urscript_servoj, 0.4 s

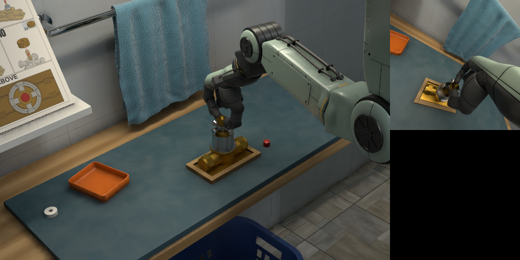R joints 32 -12 109 1 -60 -1, 444 -204 122, 0 0 -100, 86 -51 0, 9, tips 22 36 128, 24 74 131, 8 54 76, -14 52 67. Torso joints 786. Camera -98 792 814, 45 -72 -53, -87 -50 -6
servoj([0.5626, -0.2095, 1.8973, 0.0156, -1.0453, -0.0257])
rq_move(235)
set_thumb([0.022, 0.036, 0.128])
set_index([0.024, 0.074, 0.131])
set_middle([0.008, 0.054, 0.076])
set_ring([-0.014, 0.052, 0.067])
set_torso([0.786])

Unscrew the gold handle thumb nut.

servoj([0.7070, -0.1550, 1.8454, 0.3678, -1.1548, -0.6368])
rq_move(255)
set_thumb([0.024, 0.045, 0.125])
set_index([0.026, 0.063, 0.126])
